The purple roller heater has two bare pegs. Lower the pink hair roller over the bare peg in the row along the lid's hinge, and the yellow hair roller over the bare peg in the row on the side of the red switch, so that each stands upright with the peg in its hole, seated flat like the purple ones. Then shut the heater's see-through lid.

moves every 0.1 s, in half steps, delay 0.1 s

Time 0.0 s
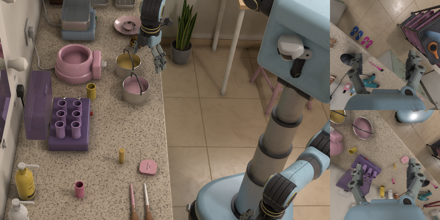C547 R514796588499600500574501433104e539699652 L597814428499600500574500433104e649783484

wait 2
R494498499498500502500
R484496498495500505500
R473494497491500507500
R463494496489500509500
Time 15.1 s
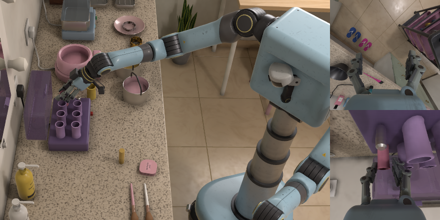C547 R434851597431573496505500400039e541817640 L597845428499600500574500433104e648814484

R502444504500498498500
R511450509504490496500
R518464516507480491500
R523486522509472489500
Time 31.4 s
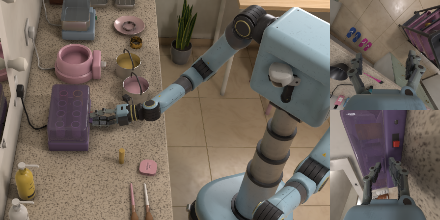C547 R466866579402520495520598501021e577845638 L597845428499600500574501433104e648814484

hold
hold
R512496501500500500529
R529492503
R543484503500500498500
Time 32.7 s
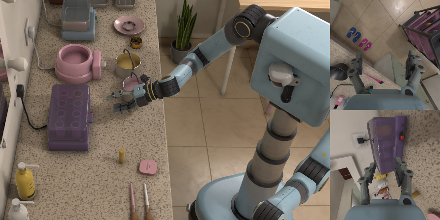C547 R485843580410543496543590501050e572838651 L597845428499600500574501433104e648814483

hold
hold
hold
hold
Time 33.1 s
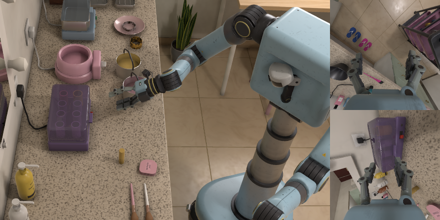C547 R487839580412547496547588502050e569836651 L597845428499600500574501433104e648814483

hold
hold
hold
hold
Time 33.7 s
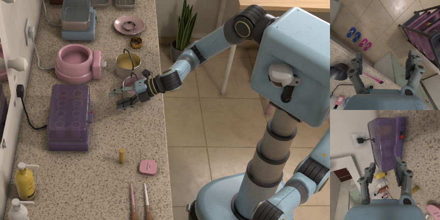C547 R487839580412547496547588502050e569836651 L597845428499600500574501433104e648814484

done
